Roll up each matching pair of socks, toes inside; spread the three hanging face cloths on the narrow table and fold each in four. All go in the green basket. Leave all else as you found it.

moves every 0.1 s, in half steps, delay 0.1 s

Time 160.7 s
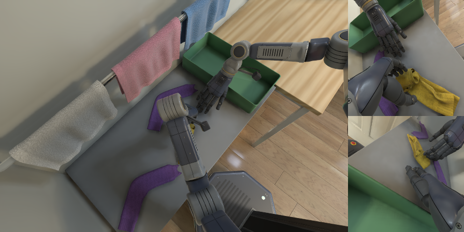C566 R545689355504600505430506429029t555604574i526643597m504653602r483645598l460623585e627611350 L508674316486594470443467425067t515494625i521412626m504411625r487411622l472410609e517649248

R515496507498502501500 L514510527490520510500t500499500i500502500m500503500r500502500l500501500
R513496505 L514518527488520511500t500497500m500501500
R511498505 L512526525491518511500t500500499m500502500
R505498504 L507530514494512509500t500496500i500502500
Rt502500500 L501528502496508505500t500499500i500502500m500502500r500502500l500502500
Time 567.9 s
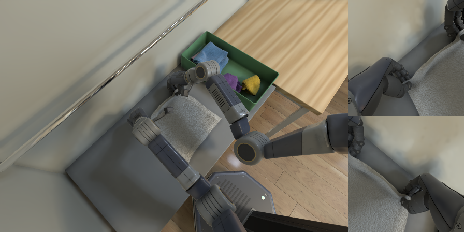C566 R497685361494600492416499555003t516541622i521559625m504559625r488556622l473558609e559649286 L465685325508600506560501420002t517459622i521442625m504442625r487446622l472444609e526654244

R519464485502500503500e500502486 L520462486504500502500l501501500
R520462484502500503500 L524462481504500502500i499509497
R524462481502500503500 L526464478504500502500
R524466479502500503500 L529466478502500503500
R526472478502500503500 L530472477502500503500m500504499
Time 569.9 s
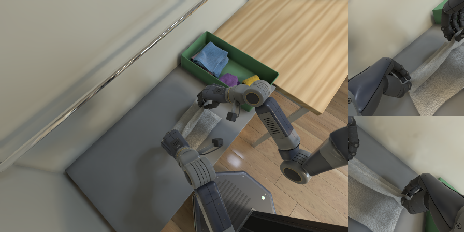C566 R529676337481598501418484554003t516541622i521560625m504559624r488555622l473557609e612666278 L499676299499598519559516421002t516459622i521442625m504443625r487447622l473445609e536666201

R522530483499500503500 L521530481
R517526486e577480532 L516528484
R510522490e548484521 L512522489
R507516493e527492508 L507514493
R504508495 L502506496
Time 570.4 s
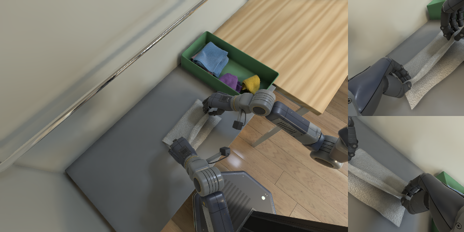C566 R533684334480598501418483554003t516541622i521560625m504559624r488555622l473557609e631662286 L504683295498598519559517421002t516459622i521442625m504443625r487447622l473445609e535666192

L502502499
L502500499
hold
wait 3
R499498498 L499500498
hold
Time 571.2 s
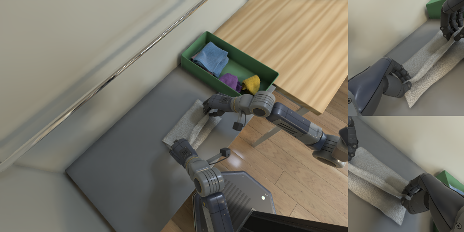C566 R533684333480598501418483554003t516541622i521560625m504559624r488555622l473557609e631662285 L504684295498598519559517421002t516459622i521442625m504443625r487447622l473445609e535666192

hold
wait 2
L502498496t500490497
R503498498499500498500 L504498495499500498500t500493498i500507498m500503499
R504498495t501509497 Lt500494498m500502499
R504498495498500497500t500505499i500494498m500498500r500502500l499501500 L503498498499500498500t499498499i500505498m500501499r500498500l499498500
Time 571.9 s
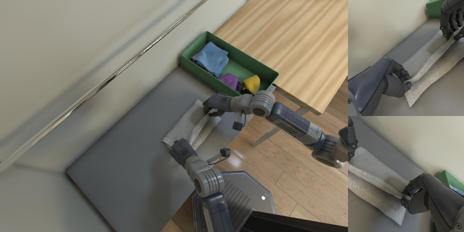C566 R533684333481598500418484554003t516541622i521560625m504559624r488555622l473557609e631662285 L505684295499598519559516421002t517459623i521442625m504443625r487447622l473445609e535666192

R505498497t499495501i500500499m500503500r500507500l499506500 L504498495496500498500t499504501i499500500m500498500r500494500l500494500
R504498495498500497500t499489502i500504500m500505501r500509500l500507500 L504498495496500498500t499510501i499494500m500494500r500489500l500493500
R504498495497500495500t499489502l500507500 L504498495496500498500t499509501i500495500m500495500r500492500l500492500
R504498495t500488502i500507501m500506501r500507500l500508500 L504498495496500498500t499511501i500492500m500493500r500491500l500490500
R504498495498500497500t500494500i500504500m500504500r500504500 L503498498496500498500t499505500i500496500m500497500r500496500l500494500
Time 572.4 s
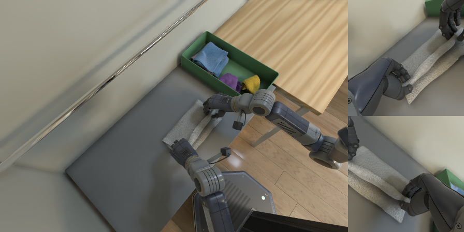C566 R535684332485599498417489555022t515528625i521565625m504565625r488565622l472567609e629663285 L506684294501599515559511420021t515471624i521436625m504435625r487435621l472433610e535666194

R504496495498500497500t500494500i500506500m500506500r500506500l500507500 L503496498498500497500t500507500i500493500m500494500r500493500l500492500
R502496496498500497500t500498500i500502500m500502500r500503500l500503500 L504498495498500497500t500503500i500497500m500497500r500496500l500496500
R502496496t500494500i500506500m500506500r500506500l500506500 L504496495496500498500t500507500i500493500m500493500r500493500l500493500
R504496495499500496500t500496500i500504500m500503500r500504500l500503500 L502496496496500498500t500504500i500497500m500496500r500496500l500496500
R504494495t500493500i500507500m500507500r500507500l500506500 L503494498t500507500i500493500m500493500r500494500l500494500
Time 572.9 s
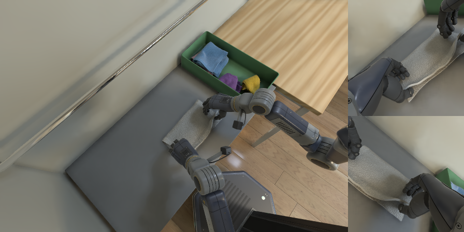C566 R535683331488599496417492555034t515522624i521571625m504572625r488572622l472574609e626664284 L506683293504599512560507420034t515478624i521428625m504428625r487428622l472426610e535666196

R501492497498500497500t500497500i500503500m500503500r500503500l500503500 L503492498496500498500t500504500i500497500m500497500r500497500l500497500
R500490500497500495500t500494500i500506500m500506500r500506500l500506500 L502490499495500496500t500506500i500494500m500494500r500494500l500494500
R500484500495500493500t500497500i500503500m500503500r500503500l500503500 L499484498494500495500t500503500i500497500m500497500r500497500l500497500
R500474500493500490500t500494500i500506500m500506500r500506500l500506500 L499472498491500494500t500506500i500494500m500494500r500494500l500494500
R499464498493500490500t500497500i500503500m500503500r500503500l500503500 L500462500491500494500t500503500i500497500m500497500r500497500l500497500
